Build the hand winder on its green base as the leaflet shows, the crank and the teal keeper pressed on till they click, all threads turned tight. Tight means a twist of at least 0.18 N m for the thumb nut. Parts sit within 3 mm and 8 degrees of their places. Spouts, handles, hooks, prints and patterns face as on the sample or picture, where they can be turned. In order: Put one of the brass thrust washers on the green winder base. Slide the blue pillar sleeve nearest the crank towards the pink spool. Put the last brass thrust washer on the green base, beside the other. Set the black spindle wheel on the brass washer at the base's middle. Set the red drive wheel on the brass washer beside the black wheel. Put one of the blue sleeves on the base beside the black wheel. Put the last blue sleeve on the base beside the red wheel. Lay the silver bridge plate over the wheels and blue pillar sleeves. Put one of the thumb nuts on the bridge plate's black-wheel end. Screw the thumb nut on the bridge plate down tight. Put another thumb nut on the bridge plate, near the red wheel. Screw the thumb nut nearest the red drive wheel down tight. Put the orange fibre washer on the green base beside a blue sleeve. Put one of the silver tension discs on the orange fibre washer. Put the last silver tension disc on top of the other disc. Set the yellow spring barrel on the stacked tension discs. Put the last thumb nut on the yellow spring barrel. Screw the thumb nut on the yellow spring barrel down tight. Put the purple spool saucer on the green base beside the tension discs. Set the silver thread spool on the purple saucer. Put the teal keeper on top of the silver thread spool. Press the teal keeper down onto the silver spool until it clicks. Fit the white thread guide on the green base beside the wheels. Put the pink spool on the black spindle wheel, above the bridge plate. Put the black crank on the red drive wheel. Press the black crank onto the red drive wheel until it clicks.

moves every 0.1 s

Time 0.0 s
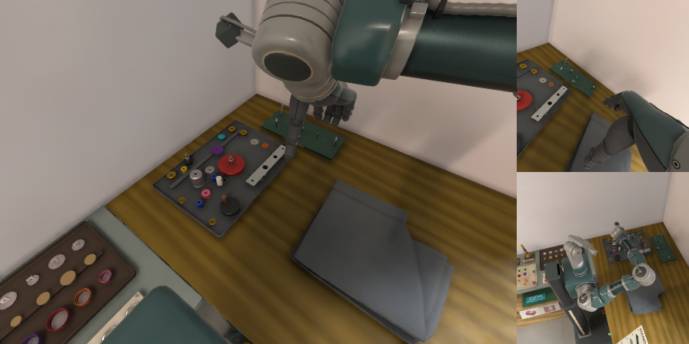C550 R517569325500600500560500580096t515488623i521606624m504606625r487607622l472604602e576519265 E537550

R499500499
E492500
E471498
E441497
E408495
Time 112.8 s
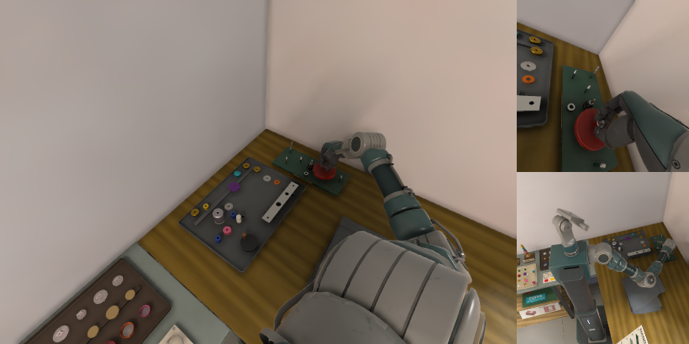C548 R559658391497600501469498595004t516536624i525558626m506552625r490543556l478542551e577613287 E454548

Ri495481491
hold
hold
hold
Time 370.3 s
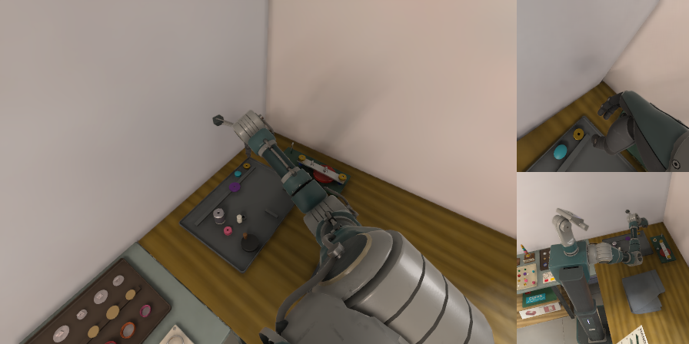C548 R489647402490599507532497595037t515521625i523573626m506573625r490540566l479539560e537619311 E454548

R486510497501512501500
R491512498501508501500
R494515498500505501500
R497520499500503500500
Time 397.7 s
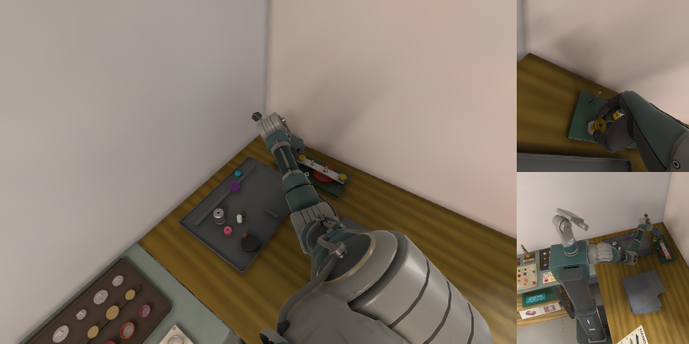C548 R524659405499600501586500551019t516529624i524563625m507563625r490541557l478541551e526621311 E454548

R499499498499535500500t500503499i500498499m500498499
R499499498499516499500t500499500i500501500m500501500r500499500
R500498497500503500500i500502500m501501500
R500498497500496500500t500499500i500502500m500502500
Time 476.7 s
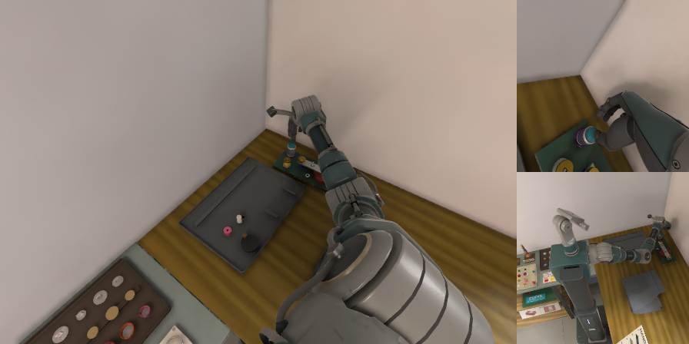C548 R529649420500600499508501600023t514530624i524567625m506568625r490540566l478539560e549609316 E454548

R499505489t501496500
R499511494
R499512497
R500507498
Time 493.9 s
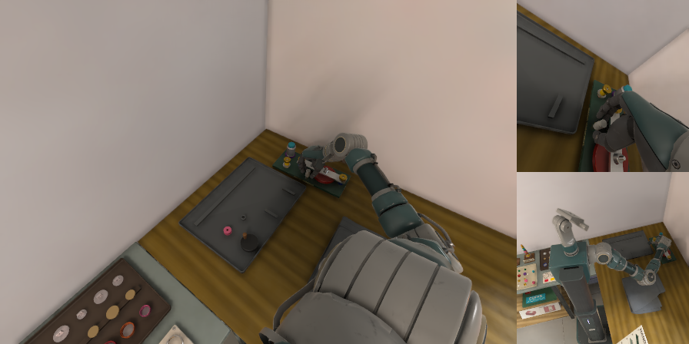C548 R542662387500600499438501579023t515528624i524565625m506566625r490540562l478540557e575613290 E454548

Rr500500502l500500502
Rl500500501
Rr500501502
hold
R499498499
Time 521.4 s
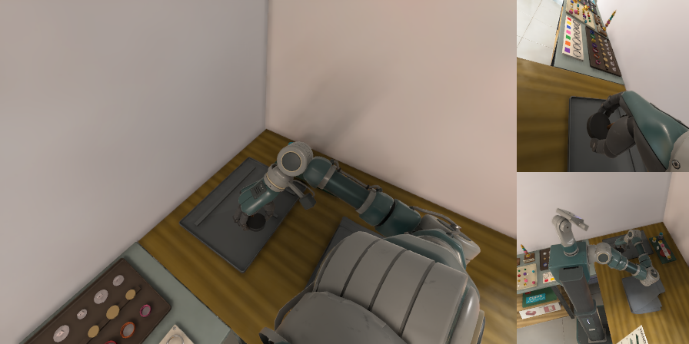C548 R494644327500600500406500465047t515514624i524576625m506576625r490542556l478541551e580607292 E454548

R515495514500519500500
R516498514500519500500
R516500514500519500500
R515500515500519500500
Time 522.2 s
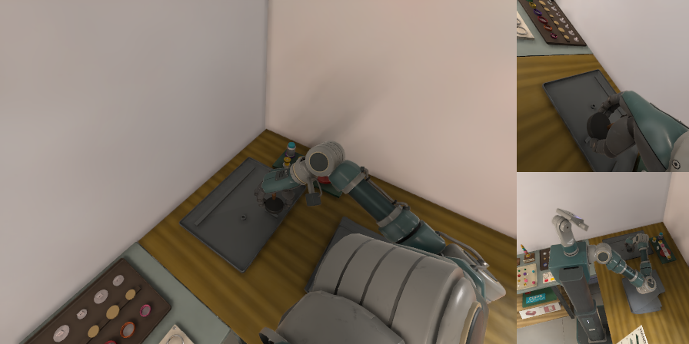C548 R508643340500600500402500520047t515514624i524576625m506576625r490543556l478542551e583611278 E454548

R515500514501519500500
R515500514501519499500
R516499515500519499500
R515499515500519500500
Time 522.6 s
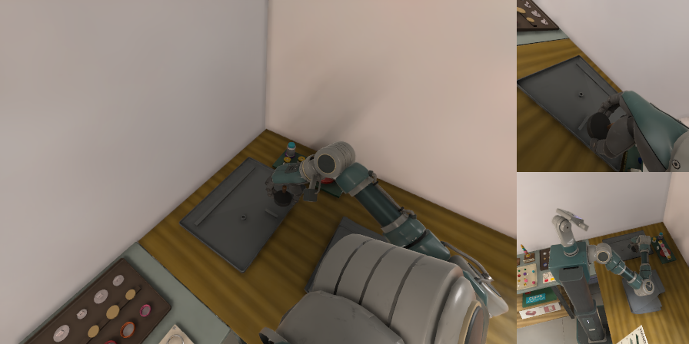C548 R515643348500600500413500550047t515514624i524576625m506576625r490543556l478542551e583613274 E454548

R515499515500519500500e494509493
R515500514500519500500t502518498
R515499515501519500500
R515499515501519500500
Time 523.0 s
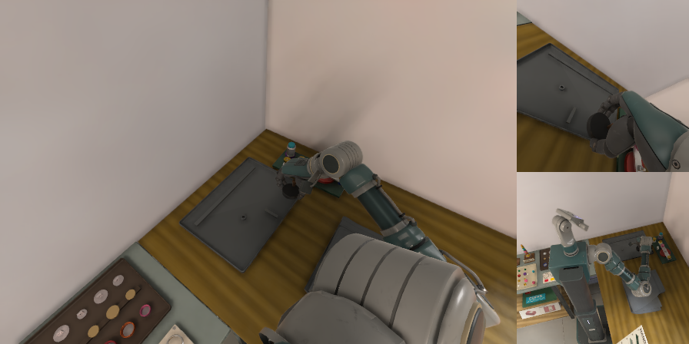C548 R522643354500600500430500572047t515514624i524576625m506576625r490543556l478542551e581616271 E454548

R515499515500519500500
R516499514500519500500
R515499514500518500500
R515499514500518499500
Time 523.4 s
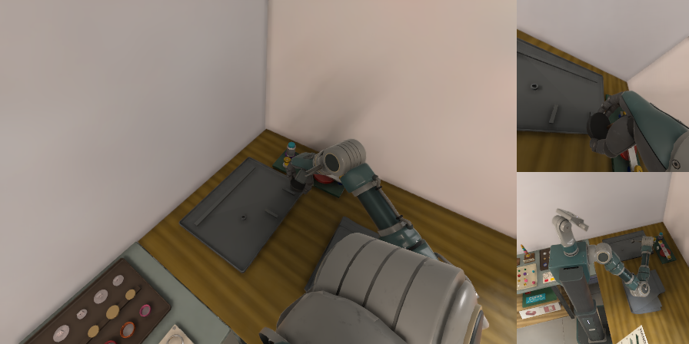C548 R528643360499600500449500586047t515514624i524576625m506576625r490543556l478542551e578619271 E454548

R515499515500519499500
R515499515501519500500
R516500514501519500500
R516499514500519500500
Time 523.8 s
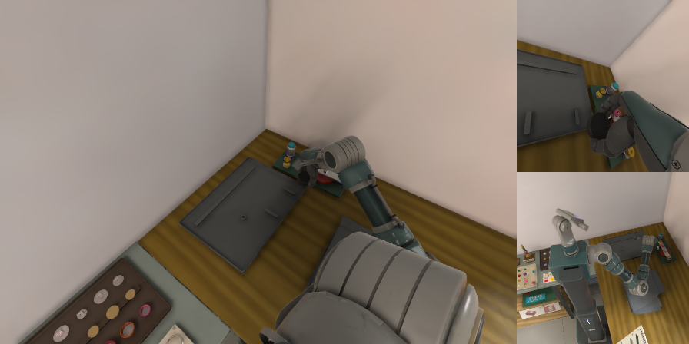C548 R535643367500600500478500598047t515514624i524576625m506576625r490543556l478542551e574621273 E454548

R515499515500519500500
R515499515500519499500
R515500515500519499500
R515499514500519500500
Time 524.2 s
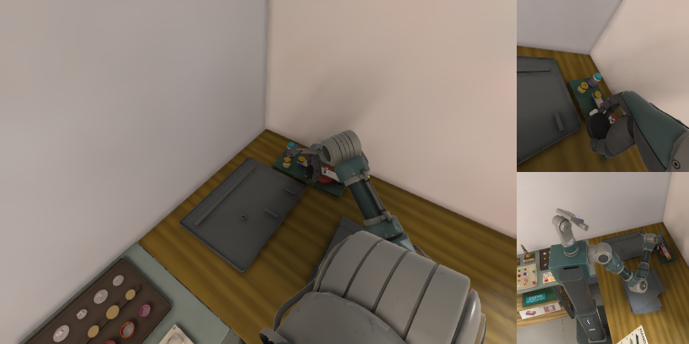C548 R542643374500600500506500600047t515514624i524576625m506576625r490543556l478542551e570623277 E454548

R515499514501519500500
R516500514501519500500
R516501514500519500500
R516500515500519500500
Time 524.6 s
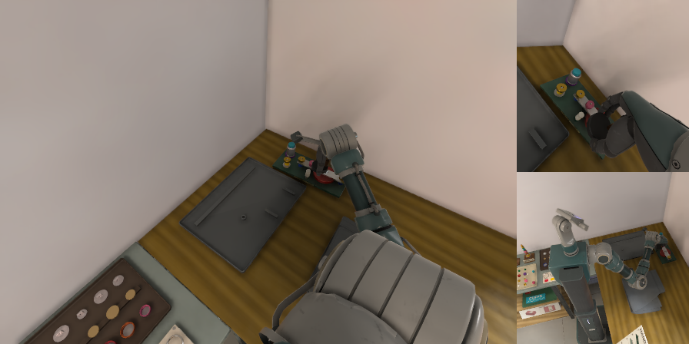C548 R549644380500600500533500594047t515514624i524576625m506576625r490543556l478542551e566624282 E454548

R515501515500519499500
R515501514500519499500
R515502513500518500500
R513503511501516500500
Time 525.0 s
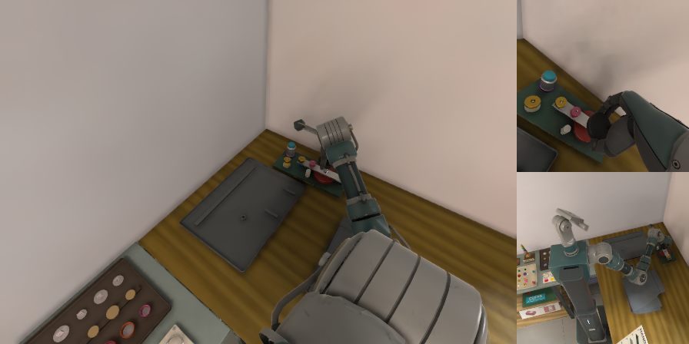C548 R555645386500600500557500582047t515514624i524576625m506576625r490543556l478542551e561624289 E454548

R511505509501513500500
R508506506500509500500
R505509504500506500500
R502513502
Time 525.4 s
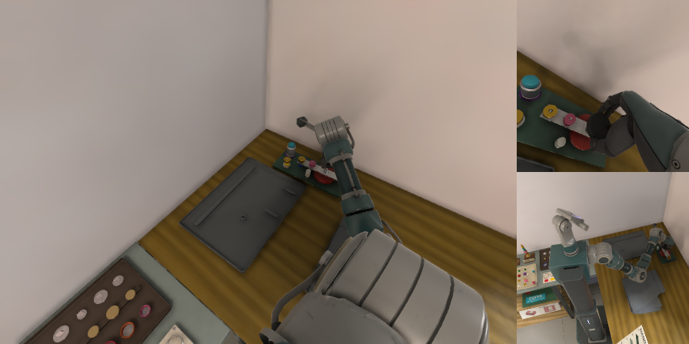C548 R558649389500600500567500574047t515514624i524576625m506576625r490543556l478542551e558624292 E454548

R501515500
R500510498
hold
hold
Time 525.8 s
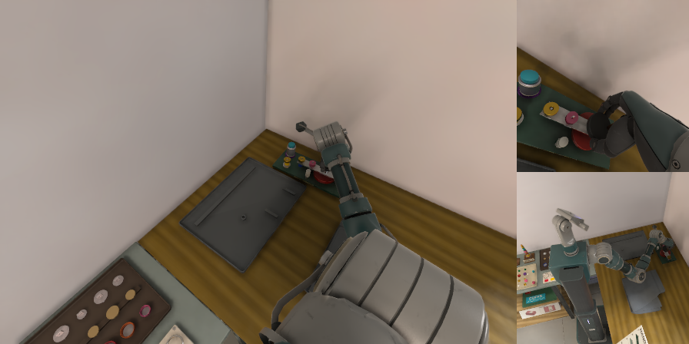C548 R558652389500600500567500575047t515514624i524576625m506576625r490543556l478542551e557625291 E454548

hold
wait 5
R501503499500499500500
R501507500499498499500
R502508500499498499500
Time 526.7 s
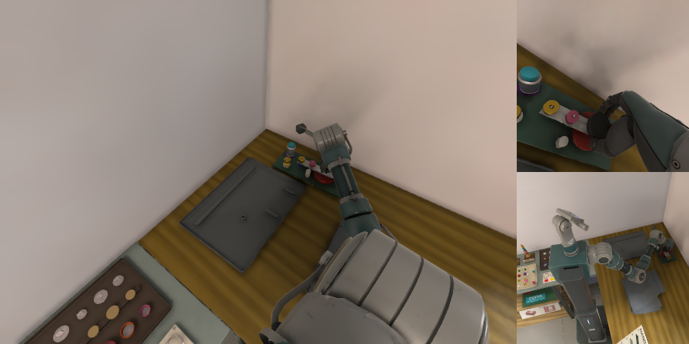C548 R559654389501600499566500575047t515514624i524576625m506576625r490543556l478542551e557625291 E454548

R501504500
R501503498
R500503498
hold
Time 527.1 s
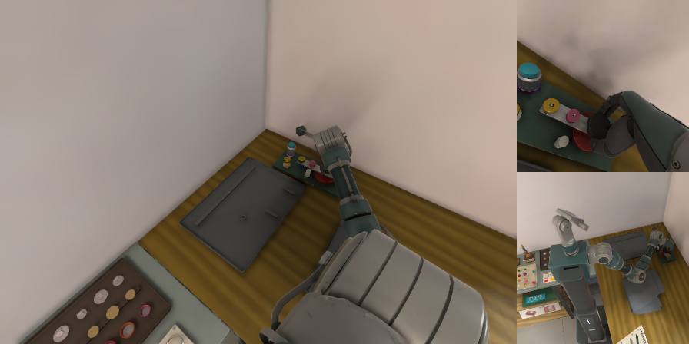C548 R559656389501600499565500576047t516514625i524576625m506576625r490543556l478542551e557625291 E454548

hold
hold
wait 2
R500503499
R500505498
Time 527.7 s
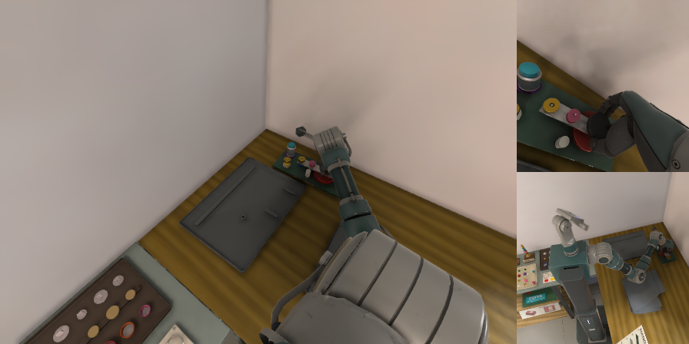C548 R559657389501600499565500576047t516514625i524576625m506576625r490543556l478542551e557626290 E454548

R500504498
hold
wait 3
Rt501510499i499495499m500496499
Rt500501500i500500501m500499500
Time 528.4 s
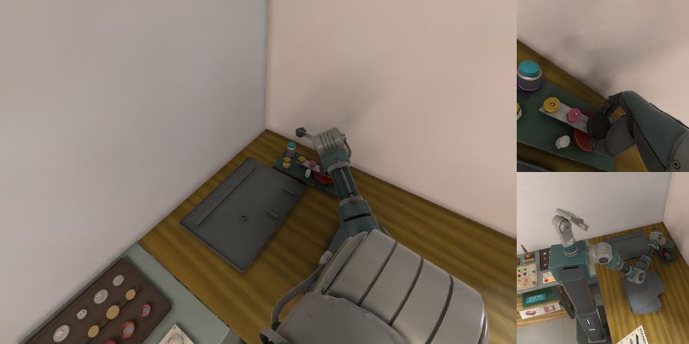C548 R559657389501600499565500576048t516513625i524576625m506576625r490543556l478542551e557626290 E454548

Rt500499500i500501500m500501500
Rt500498500i500502500m500502500
Rt500498500i500502499m500502500
Rt500498500i500503500m500503500
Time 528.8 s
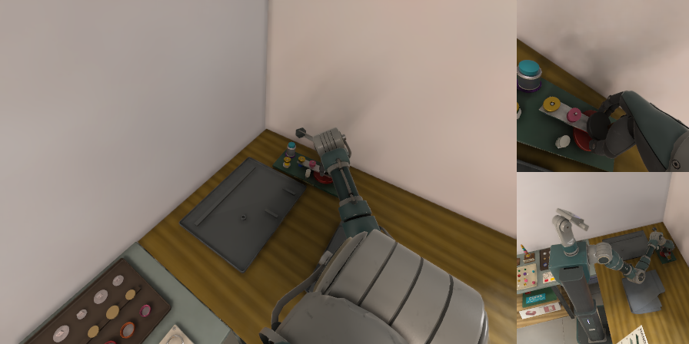C548 R559658389501600499565500576052t516511625i524578625m506578625r490543556l478542551e557626290 E454548

Rt500497500m500503500
Rt499500500i500503500m500503500r500499502l500499501
R500494499t500501500r500498506l501498505
R501484500t500502500i499502500r500499505l500499504e506495506
R504480505r500499503l500499503
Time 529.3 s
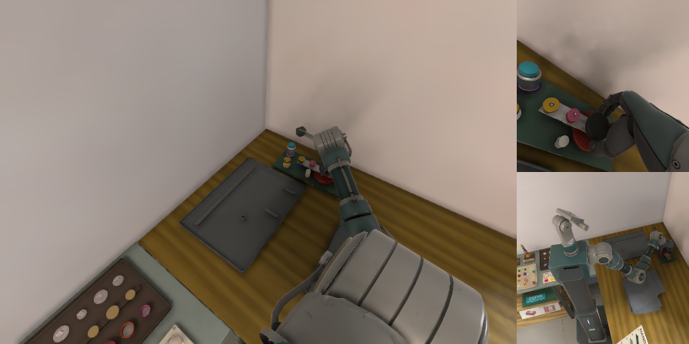C548 R559655389501600499565500576056t515510625i524582625m507582625r490541560l478540555e558625291 E454548

R510487511501500500500t500501500r500498504l500500502
R512497514
R511501513l501500502
R507501508501500501500r500500502
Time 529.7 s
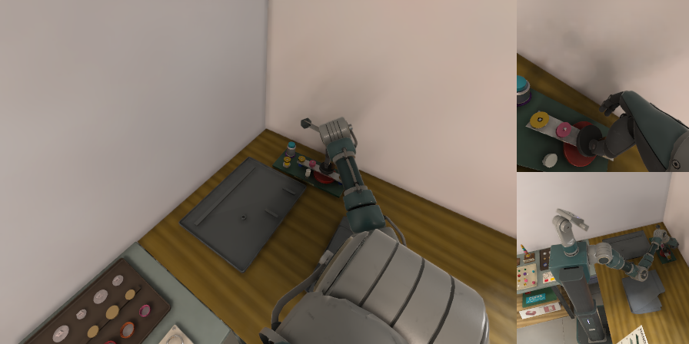C548 R563653395501600499565500576056t515511625i524582626m507582625r490539564l478540557e559622295 E454548

Rl500500502
Rr500501501l500500502
Rr500501501
hold
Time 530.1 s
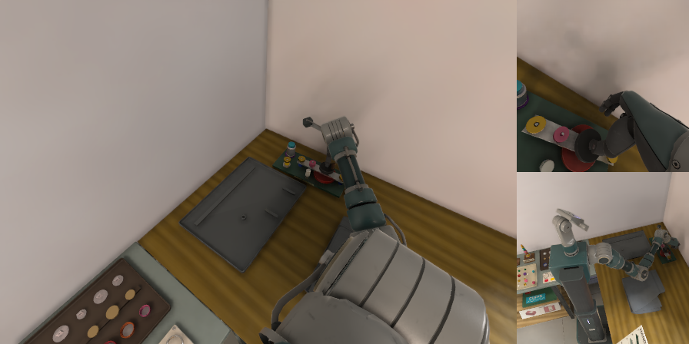C548 R564653396500600500565500576056t515511625i524582626m507582625r490540566l478540559e559622296 E454548

hold
R500503499
R499506499
R499508499
R500510499t500501500
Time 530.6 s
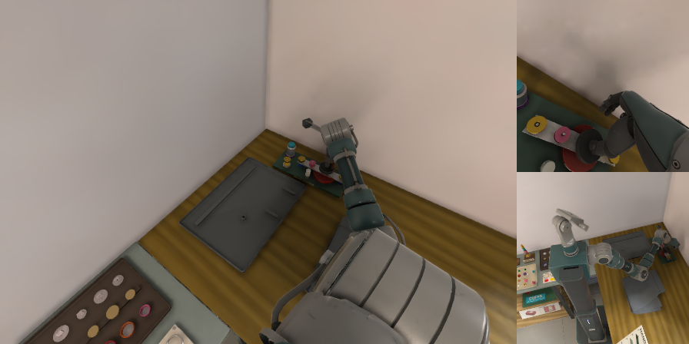C548 R564654396500600501565500576056t515511624i524582626m507582625r490540566l478540559e559622296 E454548

R500514498
R500517498
R500519498t501503500
R500522498
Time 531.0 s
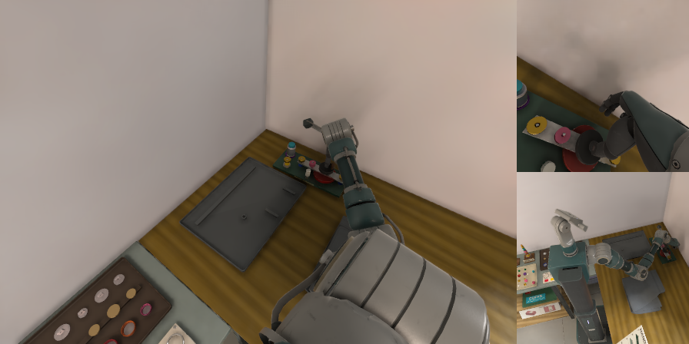C548 R564654398499600501565500576058t514509624i524582626m507582625r490540566l478540559e559622298 E454548

R500523497t501505501
hold
Rt501507501
Rt502508501
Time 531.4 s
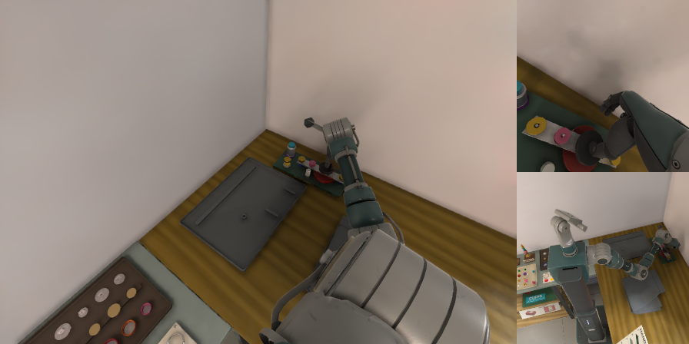C548 R565655399497600500565502576059t514508624i524582626m507582625r490540566l478540559e559621299 E454548

hold
R499524496t502509501
R499526496t502509501
R499527496t502510501
Rt502511501
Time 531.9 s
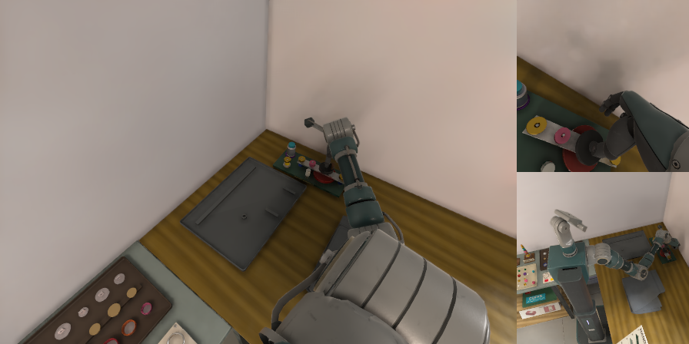C548 R565655399497600500565502576058t514509624i524582626m507582625r490540566l478540559e559621300 E454548

hold
Rt503511501
R500525497t503512501
R500518496
R499508496501501496500t503512501
R498500495t503512501
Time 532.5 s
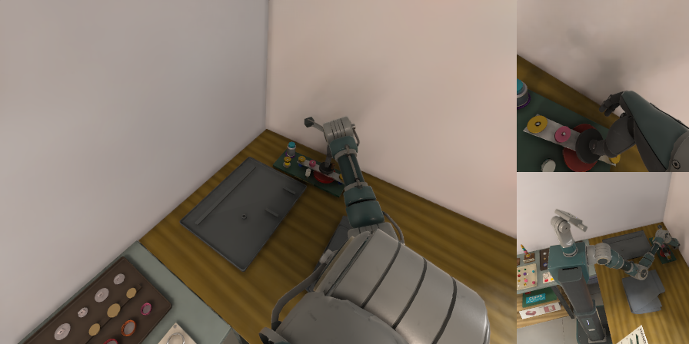C548 R564654397497600498565503576055t515512625i524582626m507582625r490540566l478540559e559621299 E454548

R496493494t502510500
R492492488
R488495483t500498499
R488501482t498492499e501505487
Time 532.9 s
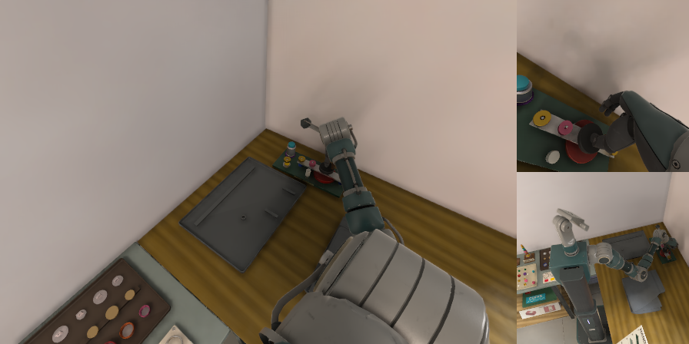C548 R561652392500600500565500576046t517521625i524582626m507582625r490540566l478540559e558624293 E454548

R491506487t498491499
R496510493
R499513497
R500509499
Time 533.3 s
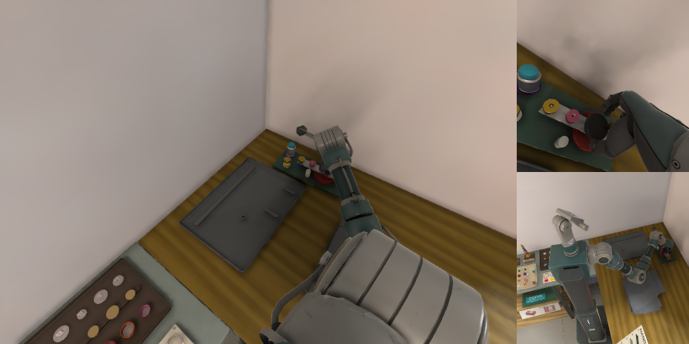C548 R559656389500600500565500576054t515513624i524582626m507582625r490540566l478540559e558626290 E454548

hold
hold
Rt500501500i500497500m500497500
Ri500495500m500495500
Ri500495500
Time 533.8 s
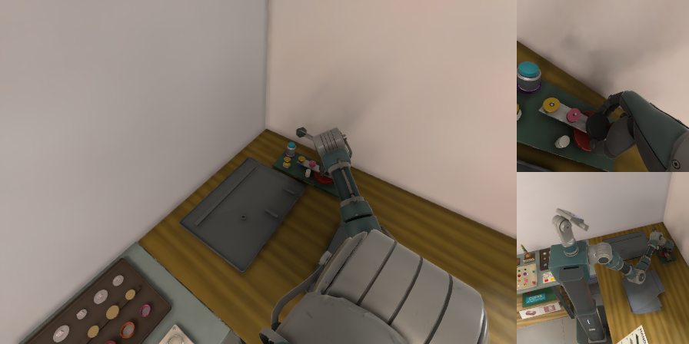C548 R559657389500600500565500576054t515512624i524581626m507580625r490540566l478540559e558626290 E454548

Ri500495500m500495500
Ri500495500m500495500
Rt500503500i500499500m500499500
Rt500509499i500498499m500498499r500500499l501500499
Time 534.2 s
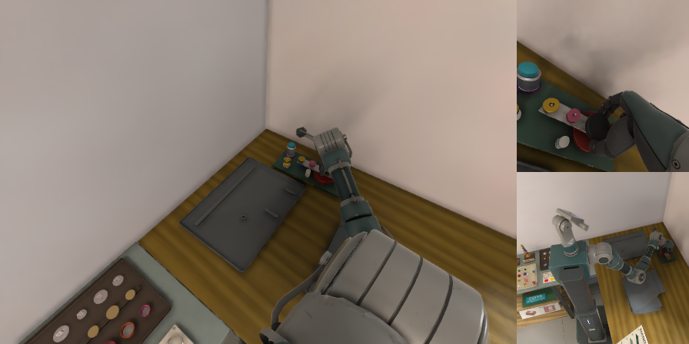C548 R559657389500600500565500576050t515511624i524576626m507575625r490540566l478540559e558626290 E454548

Rt501516499i499496499m500496499r500500497l501500497
Rt501516498i499493499m500494498
R500497499t501516498i499492499m500493498r500500497
R500495499i500491499m500492498r500500497l501500498
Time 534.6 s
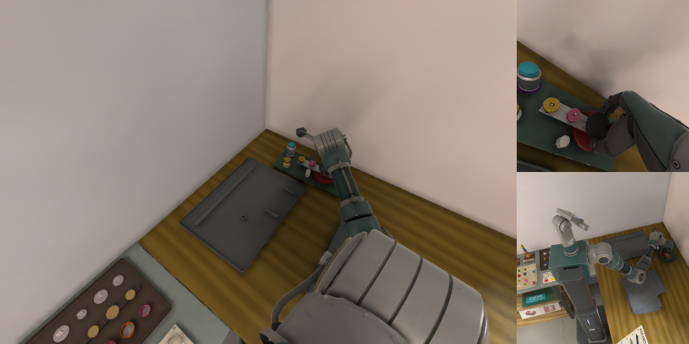C548 R559657389500600500565500576047t515514624i523577625m507576625r490540563l479540556e558626290 E454548

R500494499l501501498
R500494499r500500497l500501498
R500495499
Rr500501497l500500498
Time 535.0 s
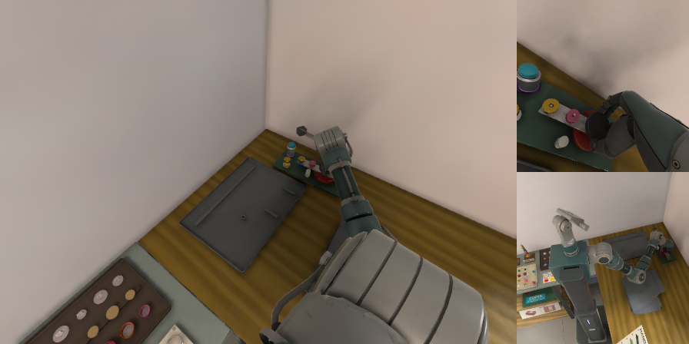C548 R559656389500600500565500576047t515514624i524576625m507576625r490540560l479541554e558625290 E454548

hold
hold
R500501499t502515498r500501498l500501498
R500504499
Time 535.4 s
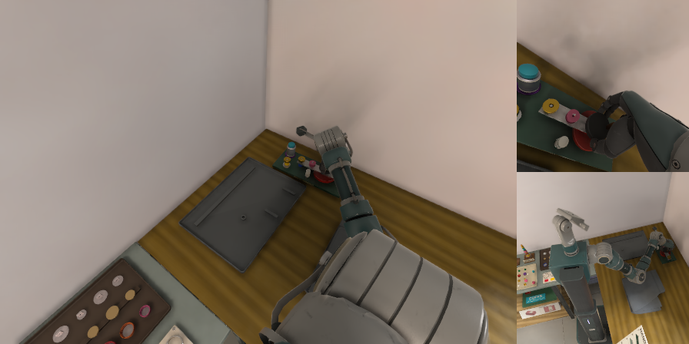C548 R559656389500600500565500576047t515514624i524576625m507576625r490541558l479541552e558626290 E454548

R500504499
Rr499501499
hold
hold
hold
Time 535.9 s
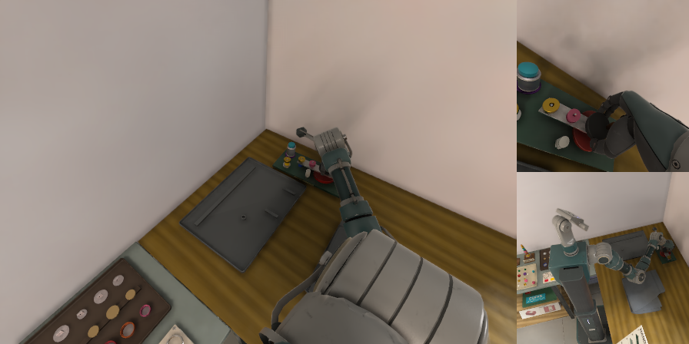C548 R559657389500600500565500576047t515514624i524576625m507575625r490542556l478542551e558626290 E454548

R499500499500506500500
R499499499500512500500
R499499499500510500500
hold
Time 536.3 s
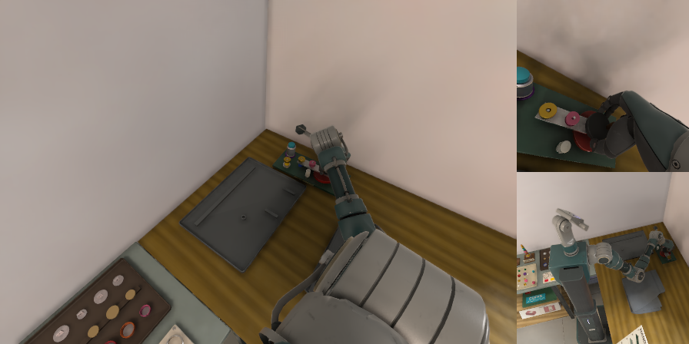C548 R559657389500600500573500568047t515514624i524576625m507575625r490542556l478542551e555626292 E454548

hold
Rt502512499i499494499m499495499r500501500
Rt501504500i500498500m500498500
Rt500499500i500501500m500501500r500499500
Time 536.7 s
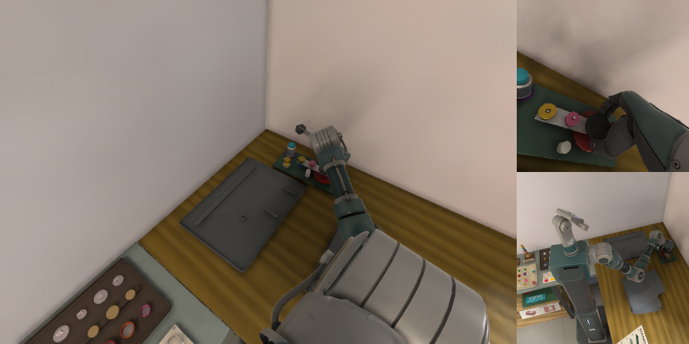C548 R559657389500600500574500568048t515513624i524576625m506576625r490543556l478542551e554626292 E454548

Rt500499500i500501500r500499500
Rt500498500i500502500m500502500
Rt500498500i500502500m500503500
Rt500497500i500504500m500504500
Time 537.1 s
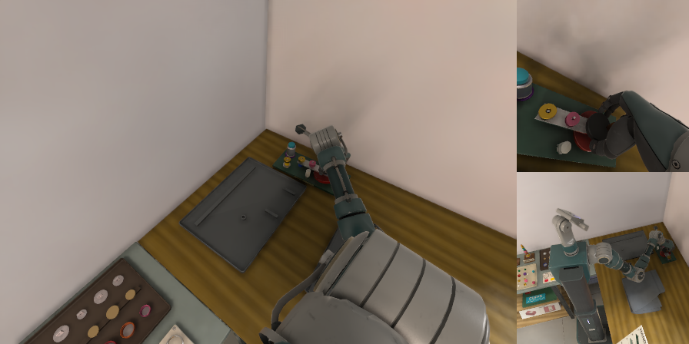C548 R559657389500600500574500568052t515511624i524578626m506578625r490542556l478542551e555626292 E454548

hold
Rt500501500i500503500m500503500r500498503l501498503
Rr500499506l501498506
Rl500499504
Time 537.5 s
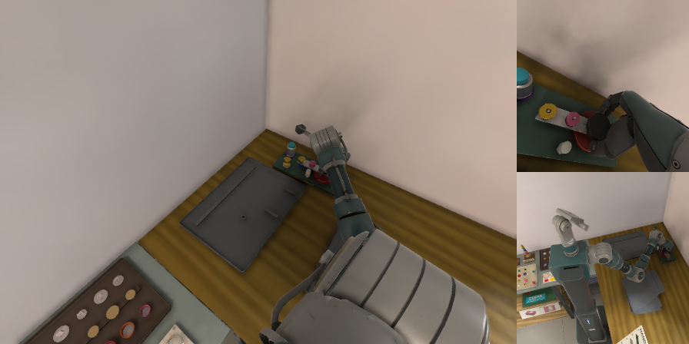C548 R559657389500600500574500568057t515510624i524582626m507582625r490540558l479540552e555626292 E454548

Rr500500503l500499502
Rr500500502l500500502
Ri499500500r500500502
Rr500500502
R500497498r500500502l500500502
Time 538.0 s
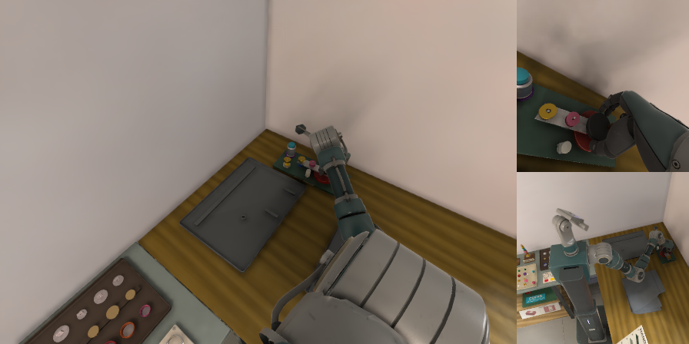C548 R559657389500600500574500568056t515511624i523582626m507582625r490540564l478540558e555626292 E454548

R500488498r500500502
R500479498r500500502
R499473496l501500501
R498470491
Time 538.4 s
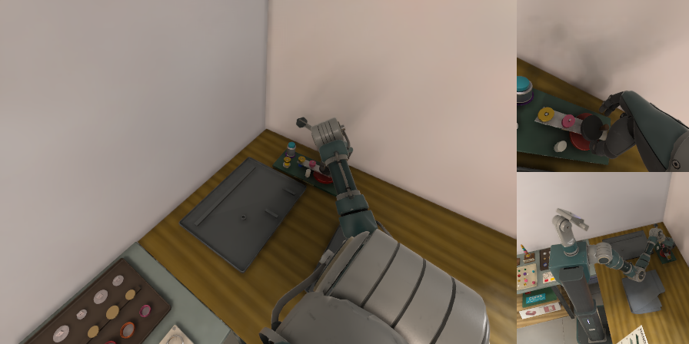C548 R559649388500600500574500568056t515511624i523582626m507582625r490540566l479539559e555625293 E454548

R496465483e508496501
R494463477
R494466477
R495473481
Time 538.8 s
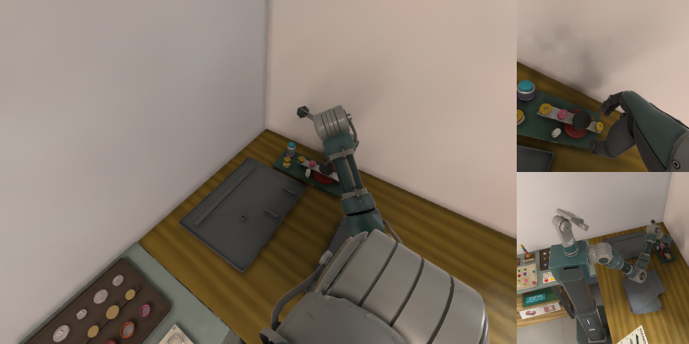C548 R557634381500600501574499568056t515511624i523582626m507582625r490540566l479539560e558624292 E454548

R496480486
R497486490
R498492494
hold
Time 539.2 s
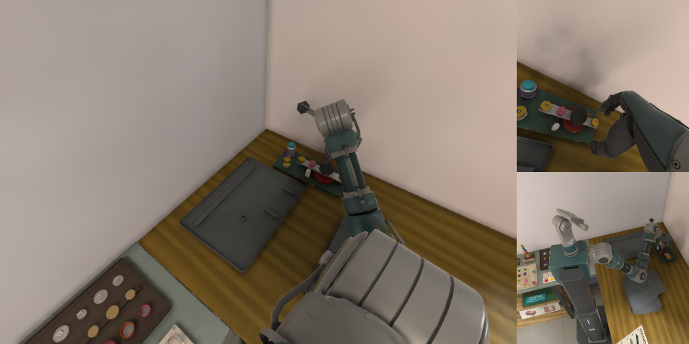C548 R555629377500600500574500568056t515511624i523582626m507582625r490540566l479539560e558624293 E454548

hold
hold
hold
hold
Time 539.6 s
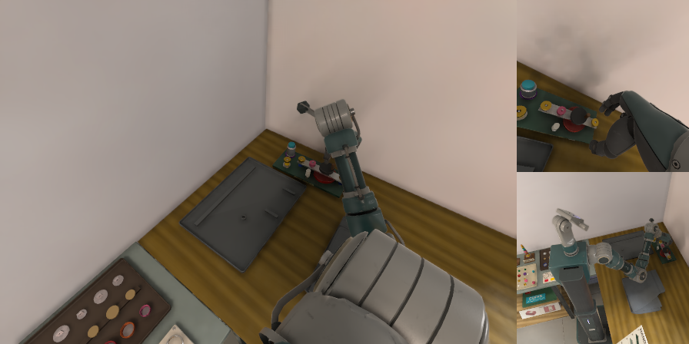C548 R555630377500600500574500568056t515511624i523582626m507582625r490540566l479539560e558624293 E454548

hold
hold
hold
hold
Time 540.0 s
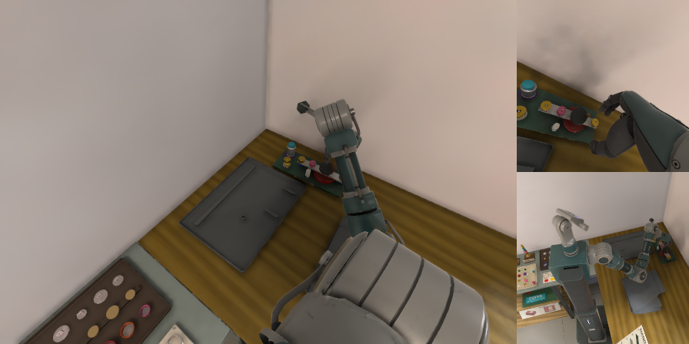C548 R555630377500600500574500568056t515511624i523582626m507582625r490540566l479539560e558624293 E454548

done
